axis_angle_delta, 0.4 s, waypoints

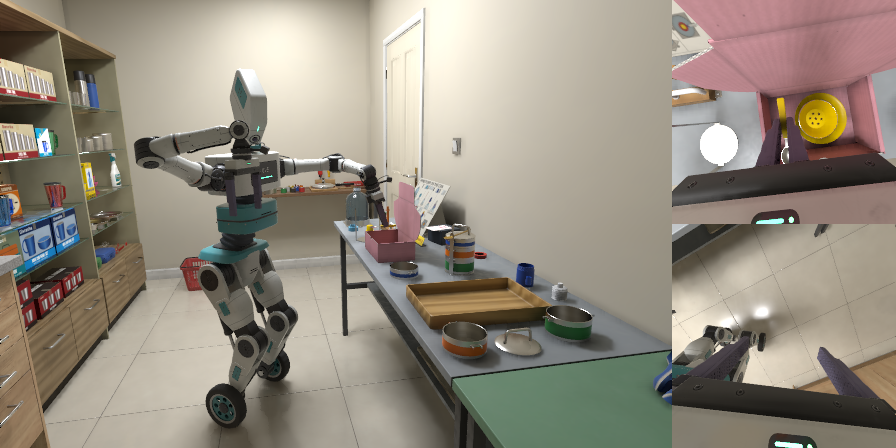R 325 -391 312, 0 0 -100, 0 -100 0, 128. L 593 301 126, 26 17 -95, 55 -84 0, 11. Base. Camera 1167 -1511 558, -41 89 -22, 91 41 -3

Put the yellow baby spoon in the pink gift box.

right position: 0.0 0.0 0.0
left position: 0.8 0.6 -7.6; rotation: 0.22 0.72 -0.65 0.1; gripper: 0.6
base: 0.0 0.0 0.0
